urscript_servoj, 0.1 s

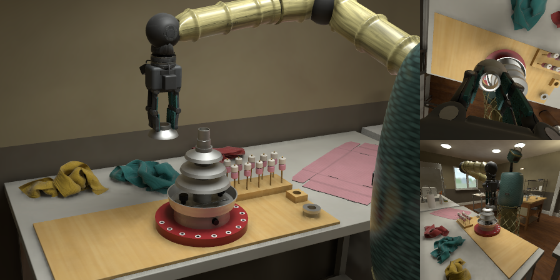R joints 113 28 71 95 109 81 -88, 764 -26 304, 0 0 -100, -49 -87 0, 37. Torso joints 775. Base. Camera -53 1019 715, 51 -79 -33, -84 -55 3
servoj([1.9694, 0.4840, 1.2454, 1.6607, 1.9111, 1.4149, -1.5357])
rq_move(172)
set_torso([0.775])
set_base([0.000, 0.000, 0.0000])

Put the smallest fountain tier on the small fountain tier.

servoj([2.0213, 0.5423, 1.2585, 1.7383, 1.9382, 1.4445, -1.5158])
rq_move(185)
set_base([0.000, 0.000, 0.0001])
